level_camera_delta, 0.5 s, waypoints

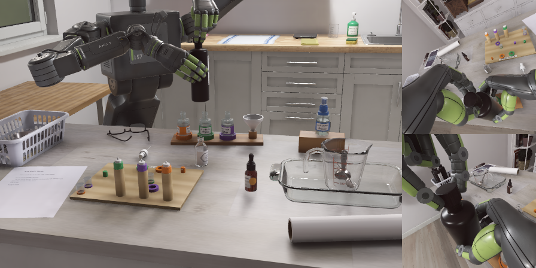R -15 294 1484, 71 62 33, 45 -4 -89, 48, tips 16 16 124, 22 79 126, 4 80 126, -13 76 122, -28 72 109. L -14 191 1483, -9 100 -2, -19 0 98, 23, tips 15 -25 125, 24 -62 125, 6 -64 125, -10 -43 56, -22 -42 51. Base. Camera 512, -1 32 95, 100 3 0

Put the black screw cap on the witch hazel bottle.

R500500500500500500486t504552479i498470492m500481495r501494499l500500500 L500512499500500500486t501485496i499509497m500506498r500500500l501500500 B500500500
